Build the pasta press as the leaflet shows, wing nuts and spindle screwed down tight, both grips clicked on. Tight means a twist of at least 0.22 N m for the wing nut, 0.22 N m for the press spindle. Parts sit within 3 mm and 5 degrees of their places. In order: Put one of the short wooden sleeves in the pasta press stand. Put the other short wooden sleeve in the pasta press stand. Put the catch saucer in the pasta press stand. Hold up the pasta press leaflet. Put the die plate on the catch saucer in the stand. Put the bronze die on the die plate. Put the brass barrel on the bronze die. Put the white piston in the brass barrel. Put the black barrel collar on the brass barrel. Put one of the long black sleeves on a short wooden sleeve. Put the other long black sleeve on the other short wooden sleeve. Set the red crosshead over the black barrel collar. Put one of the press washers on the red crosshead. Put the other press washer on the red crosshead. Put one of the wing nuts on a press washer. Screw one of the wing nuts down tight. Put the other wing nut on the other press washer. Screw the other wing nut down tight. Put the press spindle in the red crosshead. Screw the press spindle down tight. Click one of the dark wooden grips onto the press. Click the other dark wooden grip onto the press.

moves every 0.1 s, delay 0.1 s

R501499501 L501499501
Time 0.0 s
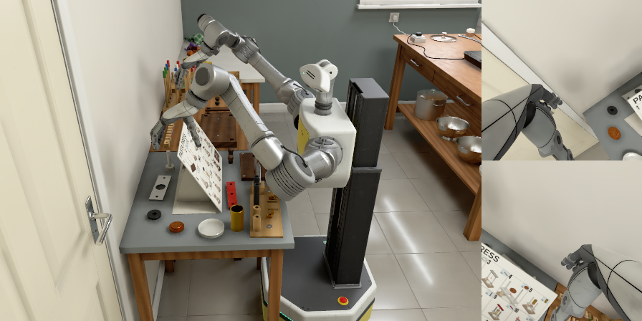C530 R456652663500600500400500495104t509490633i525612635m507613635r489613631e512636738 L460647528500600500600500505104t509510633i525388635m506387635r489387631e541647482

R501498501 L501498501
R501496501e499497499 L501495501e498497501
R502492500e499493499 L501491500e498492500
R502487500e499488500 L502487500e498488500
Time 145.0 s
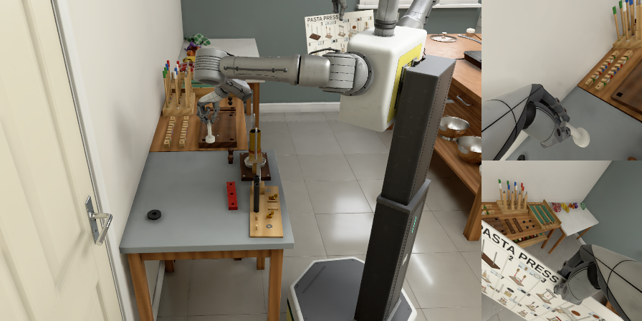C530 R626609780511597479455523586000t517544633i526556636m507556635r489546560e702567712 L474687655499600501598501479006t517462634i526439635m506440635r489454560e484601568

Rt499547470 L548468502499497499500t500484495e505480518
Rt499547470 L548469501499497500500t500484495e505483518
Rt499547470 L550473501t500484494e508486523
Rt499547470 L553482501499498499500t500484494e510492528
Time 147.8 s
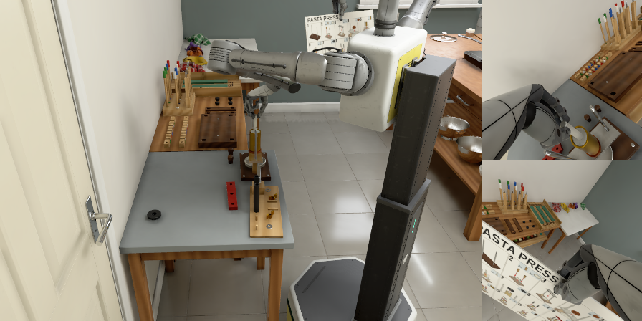C530 R626609780511597479455523586000t517544633i526556636m507556635r489546560e702567712 L522683658496600501599504487006t517462634i526439635m506440635r489454560e493602593

Rt499547470 Lt499484495
Rt499547470 Lt499484494
Rt499547470 L500499498t499484494
Rt499547470 Lt499484494
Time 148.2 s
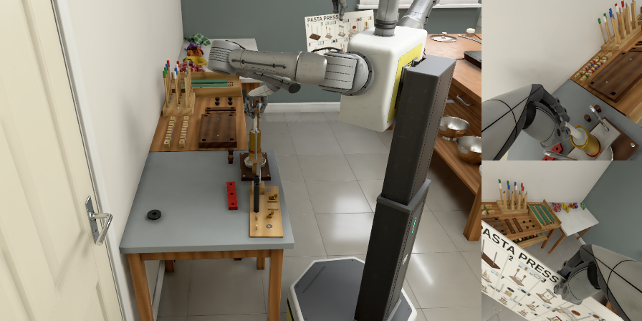C530 R627609780511597479455523586000t517544633i526556636m507556635r489546560e702567712 L522683658496600501599504487006t516462634i526439635m506440635r489454560e493602593

Rt499547470 L499499498t499484495m500505498
Rt499547470 Lt499484495
Rt499547470 Lt499484495
Rt499547470 Lt499484494
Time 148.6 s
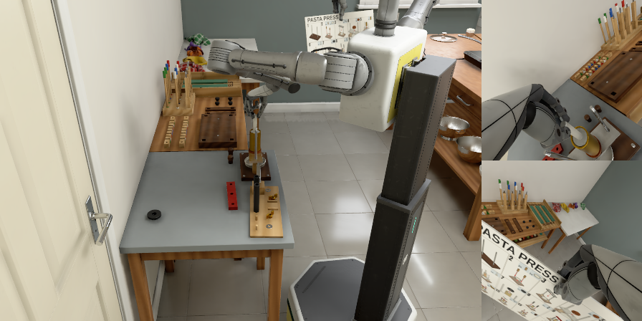C530 R627609780511597479455523586000t517544633i526556636m507556635r489546560e702567712 L521683658496600501599504487007t516462634i526439635m506440635r489454560e493602592

Rt499547470 Lt499484494
Rt499547470 L500502498t499484494
Rt499547470 L500513498t499485495e502508503
Rt499547470 L501524498t499485495e503515504
Rt499547470 L500528499t499485495e504518505
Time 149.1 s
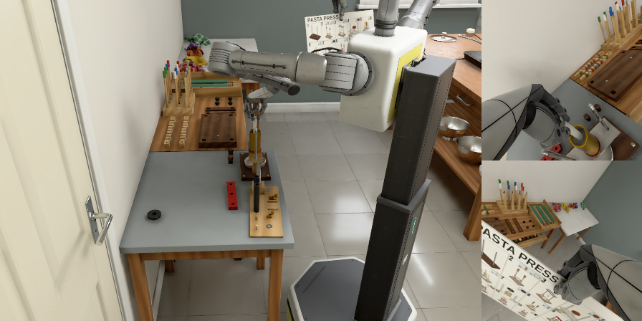C530 R627609780511597479455523586000t517544633i526556636m507556635r489546560e702567712 L521687657496600501599504487007t517462634i526439635m506440635r489454560e493603593

Rt499547470 L501526499t499485495
Rt499547470 L500520498t499484495
Rt499547470 L500513498t499484495
Rt499547470 Lt499484495
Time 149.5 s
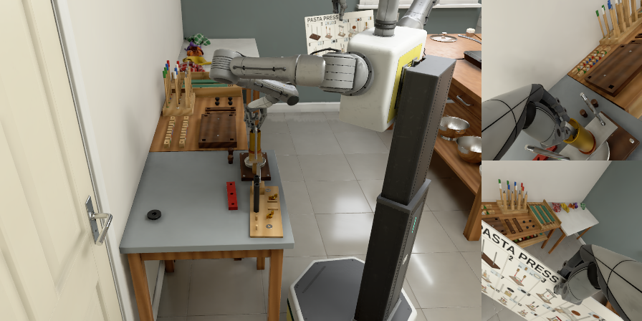C530 R626609780511597479455523586000t517544633i526556636m507556635r489546560e702567712 L521697658496600501599504487007t517462634i526439635m506440635r489454560e494610594

Rt499547470 L501501498t499484495
Rt499547470 Lt499484495i497511496
Rt499547470 Lt499484494
Rt499547470 Lt499490497i498507498m500504499
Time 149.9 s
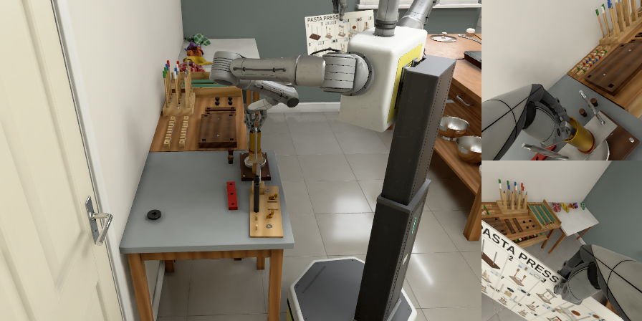C530 R627609780511597479455523586000t517544633i526556636m507556635r489546560e702567712 L521698657496600501599504487007t516462634i526439635m506440635r489454560e495611594

Rt499547470 Lt500498499i500502499m500501499
Rt499547470 Lt500501500i501500500m500499500
Rt499547470 Li501499500
Rt499547470 Lt500501500i500499500m500499500
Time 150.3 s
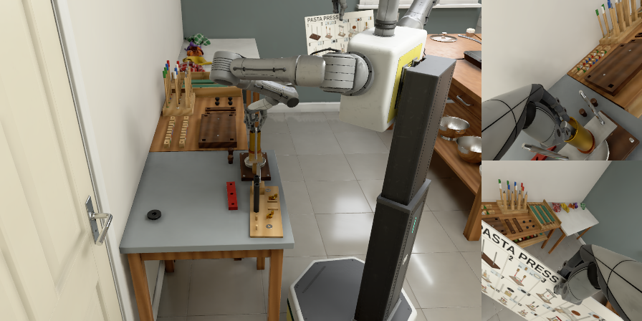C530 R627609780511597479455523586000t517544633i526556636m507556635r489546560e702567712 L521698658496600501599504487009t516464634i526438636m506439635r489454560e495611594

Rt499547470 Li500499500m500499500
Rt499547470 Lt499503500i499496500m500496500
Rt499547470 Lt499505500i499493499m500491500r500502504
Rt499547470 Li499495500m500493500r500501506
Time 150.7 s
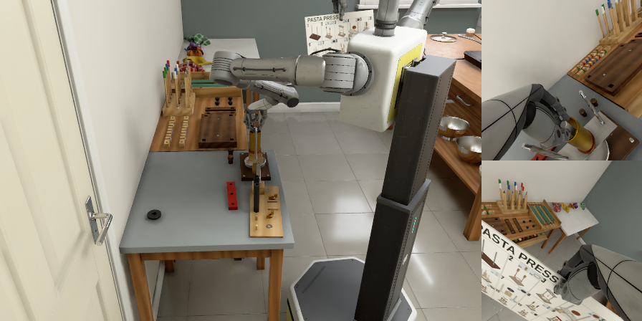C530 R627609780511597479455523586000t517544633i526556636m507556635r489546560e702567712 L521698658496600501599504487014t516466634i526435636m506436635r489454560e495611594

Rt499547470 Lt500502500i500497500r500501506
Rt499547470 Lm501500500r500501506
Rt499547470 Lt500499500r500501505
Rt499547470 Lr500501504
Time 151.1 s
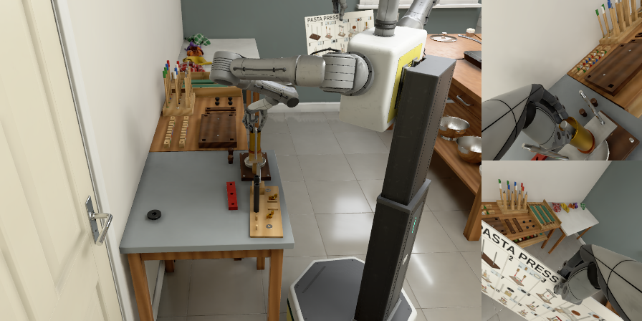C530 R627609780511597479455523586000t517544633i526556636m507556635r489546560e702567712 L521698658496600501599504487022t515469634i526431636m507430635r489456568e495611594

Rt499547470
Rt499547470 Lr500500501
Rt499547470 L500497498t500502500i500498500m500497500r500500501
Rt499547470 L499489497t499506500i500494500m500494500
Rt499547470 L495481494t499509500i500491500m500491500
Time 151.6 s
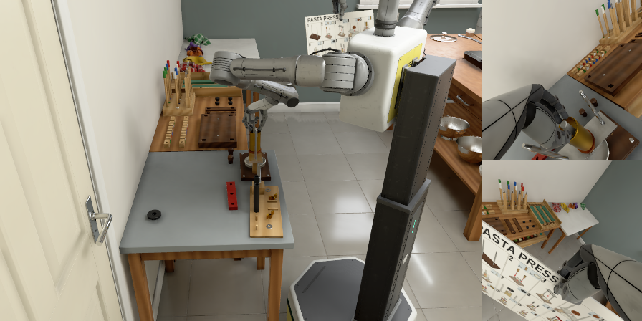C530 R627609780511597479455523586000t517544633i526556636m507556635r489546560e702567712 L521697657496600501599504487022t515468634i526430636m507430635r489456571e495611594

Rt499547470 L487474487t498511500i500489500m500490500e490479485
Rt499547470 L478471478t498511500i500489500m500489500e486473476
Rt499547470 L471467472500499500500t498511500i500489500m500489500e483470465
Rt499547470 L467466468500498499500t498511500i500490500m500489500e483471457
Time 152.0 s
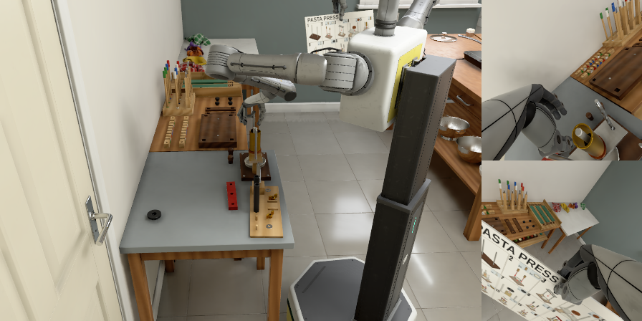C530 R627609780511597479455523586000t517544633i526556636m507556635r489546560e702567712 L516688653496600501599504487045t514480634i526418636m507419635r489456571e491603587

Rt499547470 L465467467i500493500e485471453
Rt499547470 L464471465500498500500e489473453
Rt499547470 L463475464499498500500e491476450
Rt499547470 L461478463e494479447
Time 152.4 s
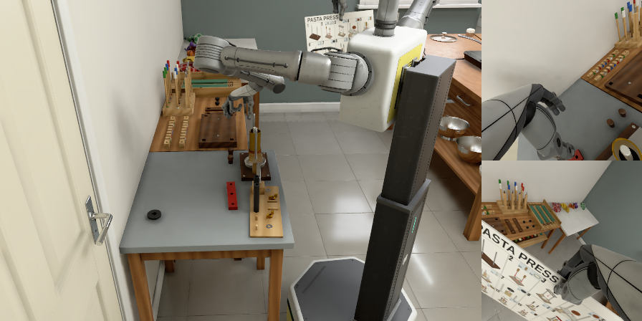C530 R626609779511597479455523586000t517544633i526556636m507556635r489546560e702567712 L502675640497600502599503489066t512490634i526408636m507408635r489456571e484591568

Rt499547470 L460485461500498500500e497485446
Rt499547470 L459490460500498500500e500489447
Rt499547470 L458495460500498500500e502492448
Rt499547470 L457498460500498500500e505495452
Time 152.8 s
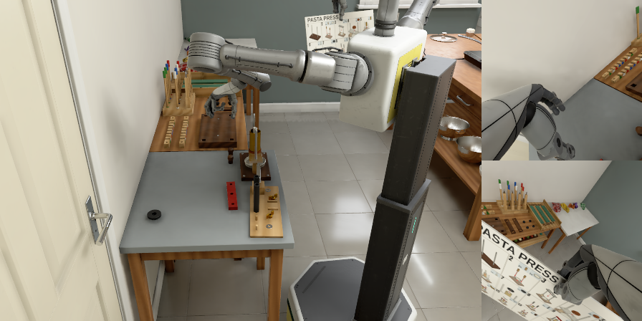C530 R627609780510597479455523586000t517544633i526556636m507556635r489546560e702567712 L486668625497600501600503492067t512491634i526408636m507408635r489456571e483584545

Rt499547470 L458499460500498500500e507496455
Rt499547470 L458500460500498500500e509496458
Rt499547470 L458501460500498500500
Rt499547470 L458505460500498500500
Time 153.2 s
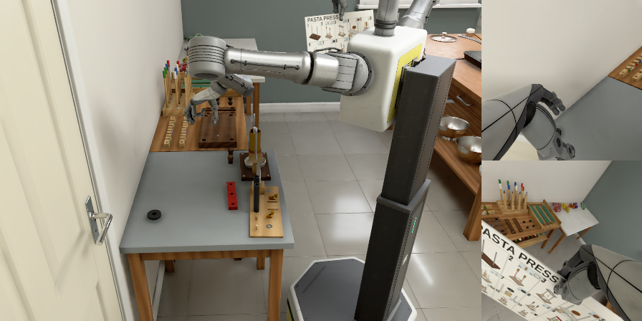C530 R627609780511597479455523586000t517544633i526556636m507556635r489546560e702567712 L468668609498600501600502494067t512491634i526408636m507408635r489456571e486582525

Rt499547470 L459511461500498500500
Rt499547470 L461519463500498500500e506506480
Rt499547470 L465528466500498500500e503510488
Rt499547470 L469536470500497500500e500514493
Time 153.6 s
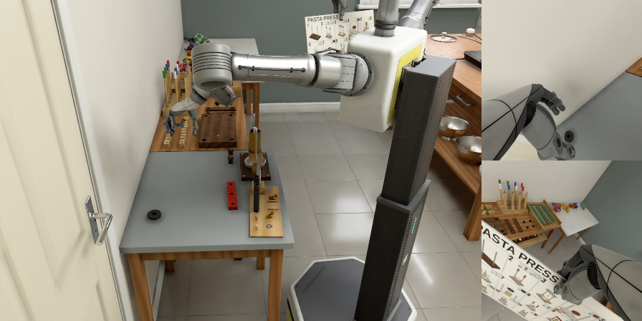C530 R627609779510597479455523586000t517544633i526556636m507556635r489546560e702568713 L451673593499600500600501497067t512491634i526408636m507408635r489456571e490583512

Rt499547470 L474543475e497522499
Rt499547470 L478547479500498500500e495525504
Rt499547470 L481550481e494529508
Rt499547470 L482551481501498501500e494529510
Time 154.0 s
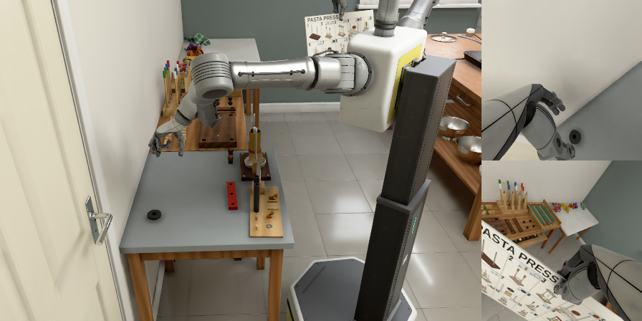C530 R626609780511597479455523586000t517544633i526556636m507556635r489546560e702568713 L440690583500600500600500500067t512491634i526408636m507408635r489456571e489591511

Rt499547470 L483552482501498501500e494532511
Rt499547470 L483552482501498500500
Rt499547470 L482552483500498500500
Rt499547470 L482550483
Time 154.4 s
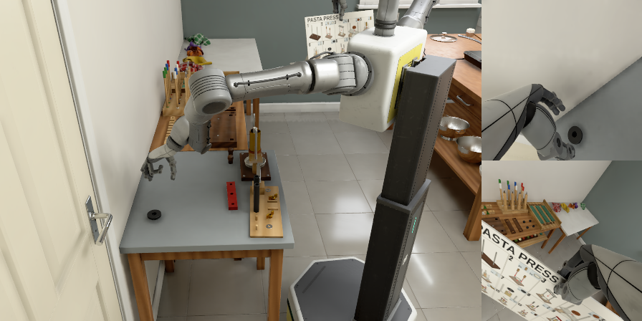C530 R626609779511597479455523586000t517544633i526556636m507556635r489546560e702567712 L432711575500600500600500502067t512491634i526408636m507408635r489456571e487603514

Rt499546470 L483549484501499501500
Rt499547470 L486545486501499501500e501536514
Rt499547470 L492535492
Rt499547470 L497523497
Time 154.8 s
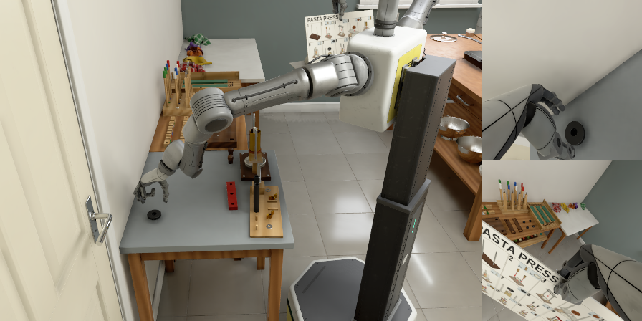C530 R626609779511597479455523586000t517544633i526556636m507556635r489546560e702567712 L424731568500600500600500504067t512491634i526408636m507408635r489456571e488618518

Rt499547470 L500511500
Rt499547470
Rt499547470
Rt499547470
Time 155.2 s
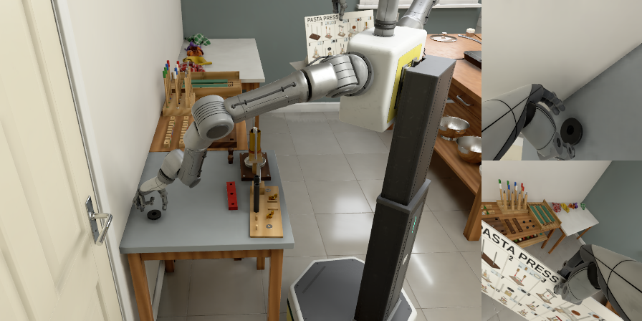C530 R626609779511597479455523586000t517544633i526556636m507556635r489546560e702567712 L423737567500600500600500504067t512491634i526408636m507408635r489456571e488623520

Rt499547470 L501500499
Rt499547470
Rt499547470 L500506499
Rt499547470 L500514500500499499500
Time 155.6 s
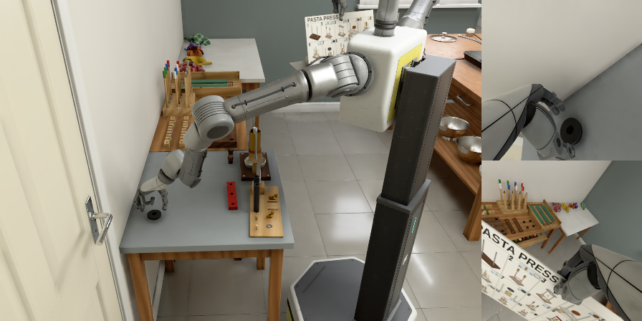C530 R626609779511597479455523586000t517544633i526556636m507556635r489546560e702567713 L423737567500600500600500504067t512491634i526408636m507408635r489456571e488623520

Rt499546470 L501518499
Rt499546470 L501516499
Rt499547470 L500510499
Rt499547470 L501504499
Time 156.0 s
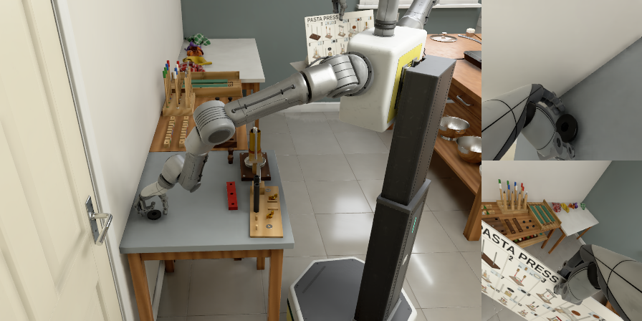C530 R626609780511597479455523586000t517544633i526555636m507556635r489546560e702568713 L423744568501600500600499505067t512491634i526408636m507408635r489456571e489629522

Rt499547470
Rt499547470
Rt499547470
Rt499547470
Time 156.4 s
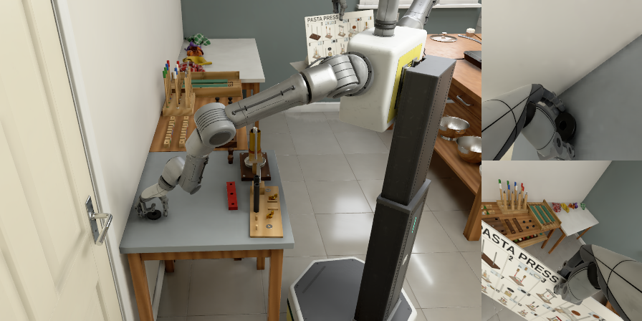C530 R626609779511597479455523586000t517544633i526555636m507556635r489546560e702567712 L423745567501600500600499505067t512491634i526408636m507408635r489456571e489630523

Rt499547470
Rt499547470 L500499500
Rt499547470
Rt499547470
Rt499547470
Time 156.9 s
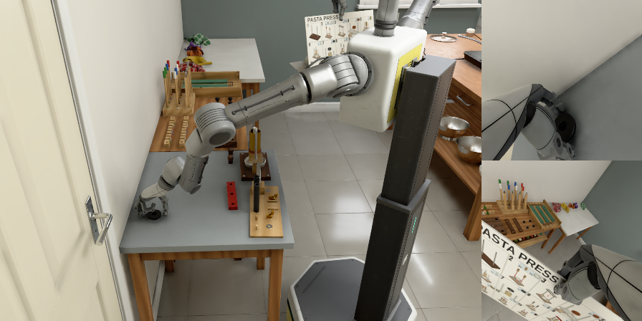C530 R626609779511597479455523586000t517544633i526555636m507556635r489546560e702567712 L423745568501600500600499505067t512491634i526408636m507408635r489456571e489630523

Rt499547470
Rt499547470 Lt500498500i500502500m500503500
Rt499547470 Lt501496500i500505500m500505500
Rt499547470
Rt499547470 Lt501496500i500505500m500505500
Rt499547470 Lt501496500i500505500m500505500
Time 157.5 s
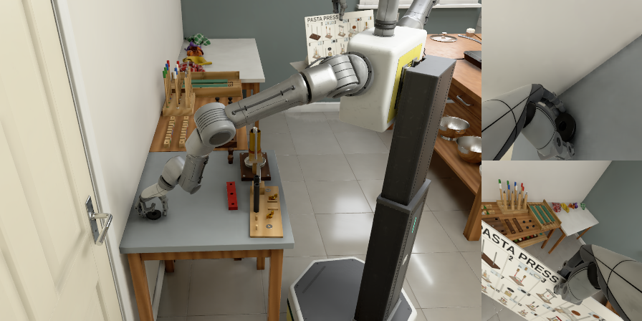C530 R626609779511597479455523586000t517544633i526555636m507556635r489546560e702567712 L423745568501600500600499505060t512488634i526412636m507412635r489456571e489630523

Rt499547470 Li500505500m500505500
Rt499547470 Lt501496500i500505500m500505500
Rt499547470 Lt501496500i500505500m500505500
Rt499547470 Lt500500499i500506500m500501500
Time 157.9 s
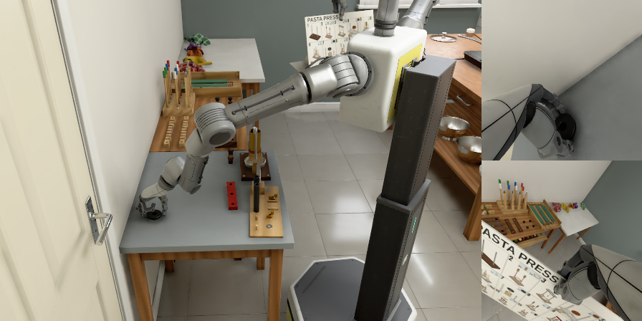C530 R626609779511597479455523586000t517544633i526555636m507556635r489546560e702567712 L423745568501600500600499505050t513484634i526418636m507417636r489456571e489630523

Rt499547470 Lt500501500i500506500
Rt499547470 Lt500494499i500502499m499503499
Rt499547470 Lt501485499i499503499m499506499r500500497
Rt499547470 Lt502478497i499506499m499509498
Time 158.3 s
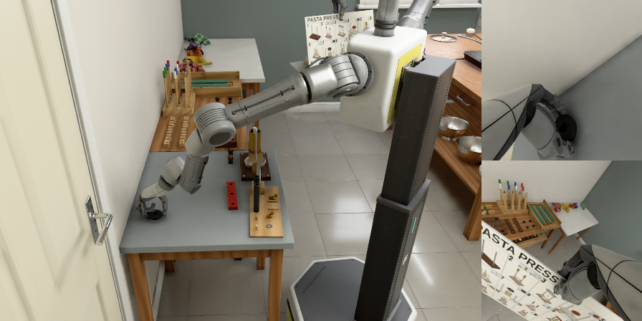C530 R626609779511597479455523586000t517544633i526555636m507556635r489546560e702567712 L423745568501600500600499505049t513486634i526422636m507419635r489456571e489630523

Rt499547470 Lt501481497i499508499r500500497
Rt499547470 L501498500t501482497i499510498m500511497r500500497
Rt499547470 L502493501t501482497r500500497
Rt499547470 L505487504t501482497r500500497
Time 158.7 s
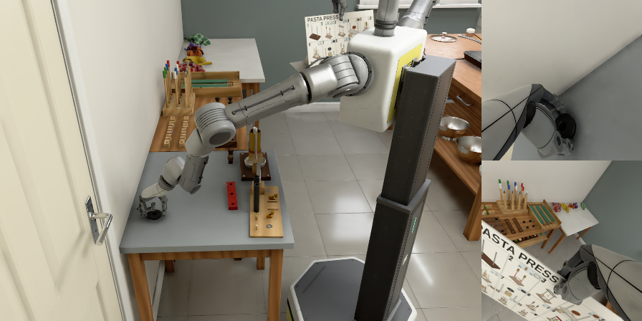C530 R626609779511597479455523586000t517544633i526555636m507556635r489546560e702567712 L423745568501600500600499505046t513482634i526421636m506419636r489456568e489630523

Rt499547470 L511484511t501482497r500500497e496487501
Rt499547470 L518483519500501500500t501481497r500499497e495486504
Rt499547470 L525479528500502500500t501481497r500499497e495485505
Rt499547470 L531476535t501481497r500499497e495485508
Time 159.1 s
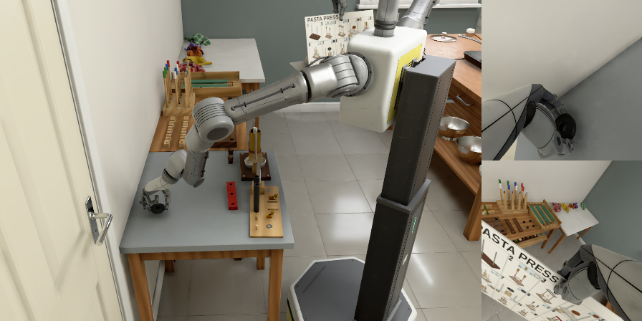C530 R626609779511597479455523586000t517544633i526555636m507556635r489546560e702568713 L427739573500600500600500504046t513482634i526421635m507419635r489456564e488625522

Rt499547470 L534475538500502500500t501481497r500499498e494485512
Rt499547470 L534475538t501481496e494487515
Rt499547470 L534475538500502499500t501481496r500498499e494488517
Rt499547470 L534474539500502499500t501481497e495489517
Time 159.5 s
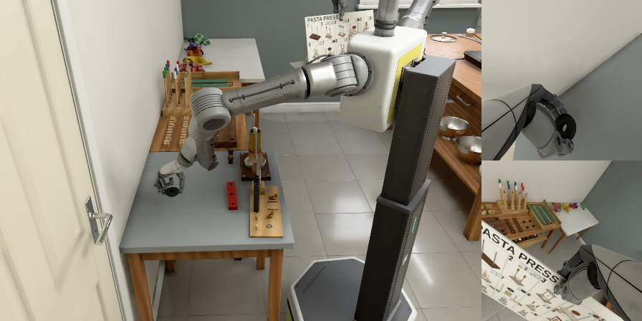C530 R627609779511597479455523586000t517544633i526555636m507556635r489546560e702568713 L440729588500600500600500502046t513482634i526421635m507419635r489455561e486618525

Rt499547470 L534475539500503499500t501481497e495492521
Rt499547470 L534475539t501481497e495492524
Rt499547470 L534475538500502500500t501481497e496494525
Rt499547470 L534475538500502500500t501481497e496493528
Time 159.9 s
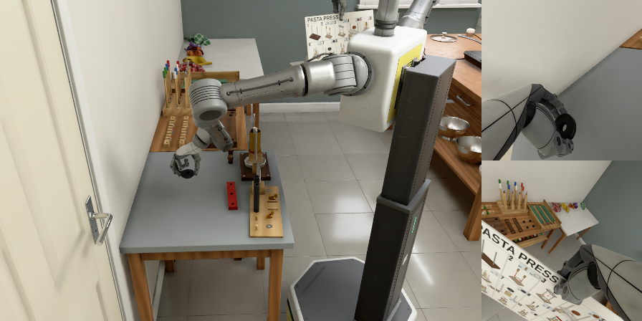C530 R626609780511597479455523586000t517544633i526555636m507556635r489546560e702568712 L454719604500600500600500499046t513482634i526422635m507420635r489453560e484614533

Rt499547470 L534475538500503499500t501481497e497494530
Rt499547470 L534475538t500481497e498495532
Rt499547470 L534474538500502500500t500481497e499494534
Rt499547470 L534475537500502500500t500481497e500493537
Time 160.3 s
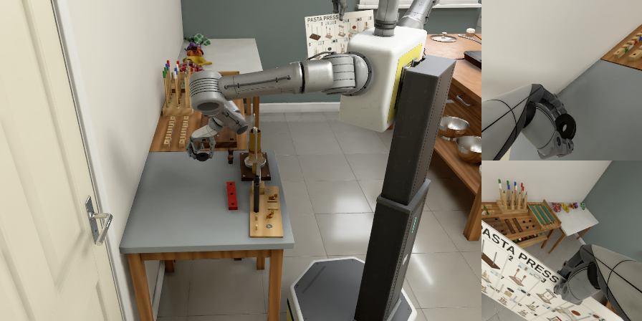C530 R627609780511597479455523586000t517544633i526555636m507556635r489546560e702567712 L468708621500600500600500496046t513483634i526422635m507420635r489453560e482611544

Rt499547470 L533475538500503500500t500481497e501492537
Rt499547470e499507504 L533474538t500481497e503493539
Rt499547470 L534474538500502499500t500481497e505494539
Rt499547470 L534474538500502499500t500481497e507492541
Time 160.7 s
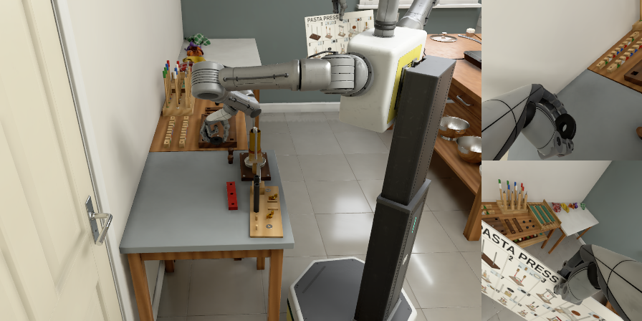C530 R626609780511597479455523586000t517544633i526555636m507556635r489546560e702568713 L482698637500600500600500493046t513483634i526422635m507420635r489453560e483608559

Rt499547470 L535476536499503500500t500481497e509492542
Rt499547470 L539478534t500481497e511494542
Rt499547470 L545485526500502500500t500481497e512500538
Rt499547470 L550491518t500481497e513504535
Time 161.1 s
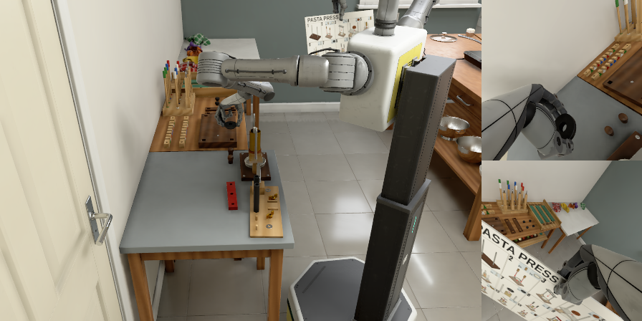C530 R627609780511597479455523586000t517544633i526555636m507556635r489546560e702567712 L497689653500600499599500490046t513483634i526422635m507420635r489453560e486605575

Rt499547470 L552497509500502500500t500481497e514507533
Rt499547470 L548503503t500481497e513508528
Rt499547470 L533509499t500481497
Rt499547470 L518511499t500481497
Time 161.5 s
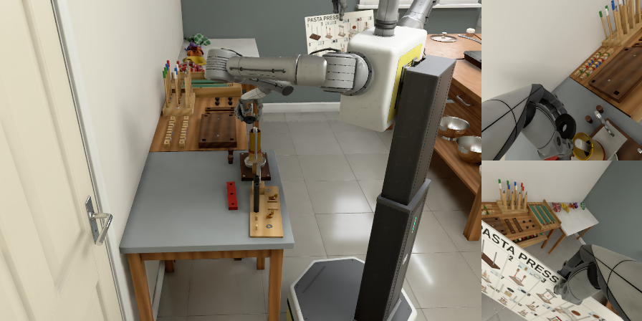C530 R627609780511597479455523586000t517544633i526555636m507556635r489546560e702567712 L517687658500600500599500487046t513483634i526422635m507420635r489453560e491608588

Rt499547470 L507508499t500481497
Rt499547470 Lt500481497
Rt499547470 Lt500481497
Rt499547470 Lt500481497
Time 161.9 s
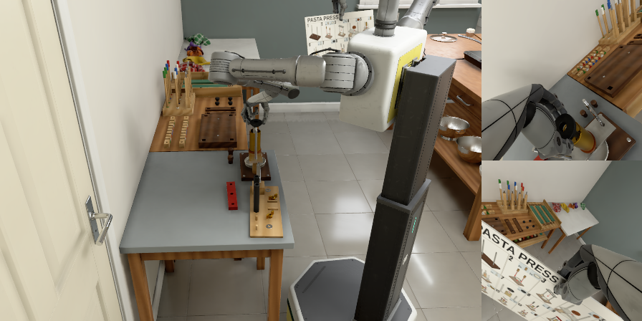C530 R626609780511597479455523586000t517544633i526555636m507556635r489546560e702567712 L522691659500600499599500487046t513483634i526422635m507420635r489453560e493611592

Rt499547470 Lt500481497
Rt499547470 Lt500481497
Rt499547470 L500499497t499481497
Rt499547470 Lt499481497
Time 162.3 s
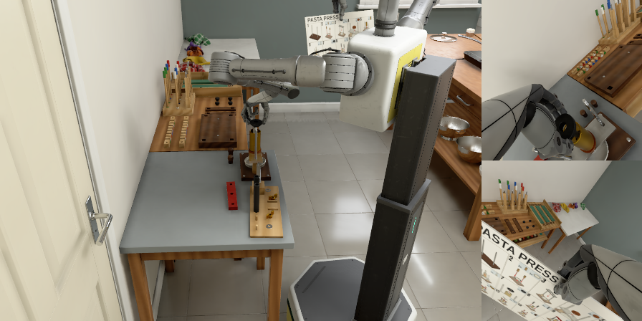C530 R627609780511597479455523586000t517544633i526555636m507556635r489546560e702567712 L522691659500600499599500487046t513483634i526422635m507420635r489453560e493611591

Rt499547470 Lt499481497
Rt499547470 Lt499481497
Rt499547470 Lt499481497
Rt499547470 Lt499481497
Rt499547470 L499501499t499481497
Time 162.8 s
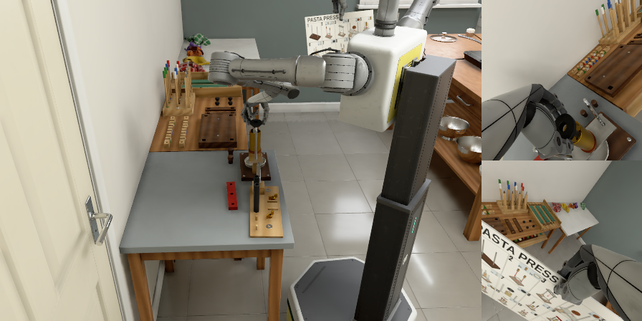C530 R627609780511597479455523586000t517544633i526555636m507556635r489546560e702567712 L522691658500600499599500487046t513483634i526422635m507420635r489453560e493611591

Rt499547470 L498504499499500500500t499481497
Rt499547470 L498508499t499481497
Rt499547470 L499510499t499481497
Rt499547470 L500511498t499481497
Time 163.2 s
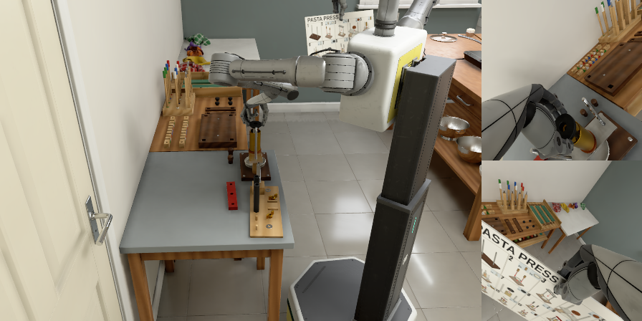C530 R627609780511597479455523586000t517544633i526555636m507556635r489546560e702567712 L521693658500600498599500487046t513483634i526422635m507420635r489453560e493612591

Rt499547470 L500510498t499481497
Rt499547470 L500510498t499481497
Rt499547470 L500510498t499481497
Rt499547470 L500508498t499481497m501510497
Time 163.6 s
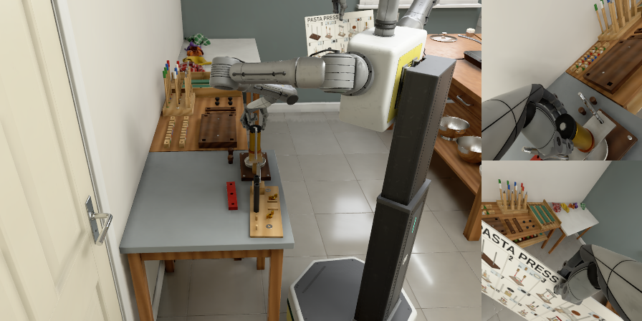C530 R627609780511597479455523586000t517544633i526555636m507556635r489546560e702567712 L521698658500600498599500487046t513483634i526422635m507420635r489453560e494615591

Rt499547470 Lt499481497
Rt499547470 Lt499481497m500510497
Rt499547470 L500499499500500501500t499481497
Rt499547470 Lt499481497
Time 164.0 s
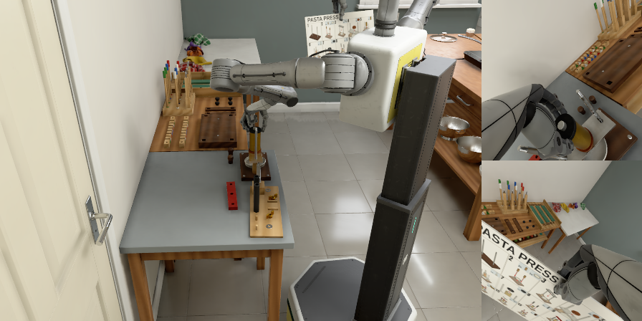C530 R627609780511597479455523586000t517544633i526555636m507556635r489546560e702567712 L521699658500600498599500487046t513483634i526422635m507420635r489453560e494617591

Rt499547470 Lt499483498i499507499m500509498
Rt499547470 Lt499492499i499503499m500504499
Rt499547470 Lt500500499i500499500m501500500
Rt499547470 Lt500501500m500499500
Rt499547470 Li500499500m500499500
Rt499547470 L501499498t500500501i500499500m500499500
Rt499547470 Lt500501500i500498500m500498500
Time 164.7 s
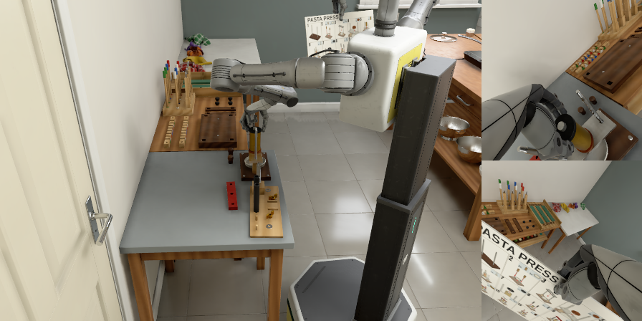C530 R627609780511597479455523586000t517544633i526555636m507556635r489546560e702567712 L521699658499600498599501487050t513485634i526420635m507418635r489453560e494617592

Rt499547470 Lt499505500i500494500m500493500r500501502
Rt499547470 Lt499507500i500490500m500491500r500502505
Rt499547470 Lt499504500i500491500m499493500r500501506
Rt499547470 Lt500501500r500501506
Rt499547470 Lr500501505
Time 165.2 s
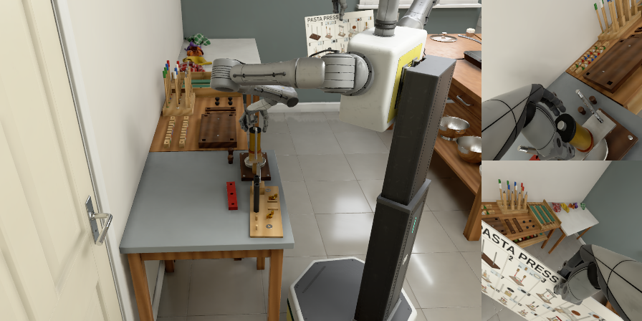C530 R627609780511597479455523586000t517544633i526555636m507556635r489546560e702567712 L521699658499600498599501487064t512491634i526411635m507410636r489455564e495617592

Rt499547470 Lt500499500r500502504
Rt499547470 L500494499r500501503
Rt499547470 L501486500e499489502
Rt499547470 L503477502500503500500r500500501e499481504
